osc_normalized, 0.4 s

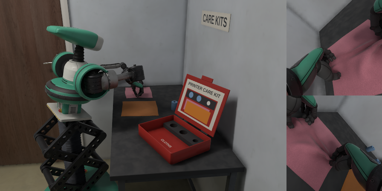R 566 105 15, 1 0 -100, 98 -21 1, 0, tips 20 39 124, 22 53 122, 5 47 117, -11 42 110, -22 45 101. L 660 265 15, 2 0 -100, -88 47 -2, 50, tips 15 -14 124, 21 -79 125, 4 -79 125, -13 -79 122, -28 -82 109. Base. Camera -413 -1364 716, 53 76 -37, 82 -58 0

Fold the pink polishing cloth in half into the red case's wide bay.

[0.000, 0.000, 0.000, 0.000, 0.000, 0.000, 1.00, 0.000, 0.000, 0.000, 0.000, 0.000, 0.000, 0.000, 0.000, 0.000, 0.000, 0.000, 0.000, 0.000, 0.000, 0.000, 0.000, 0.000, 0.000, 0.000, 0.000, 0.000, 0.89, 0.016, -0.153, -0.013, 0.009, 0.098, -0.017, -0.002, 0.084, -0.022, -0.003, 0.100, -0.018, -0.002, 0.109, -0.003, 0.000, 0.000, 0.000]
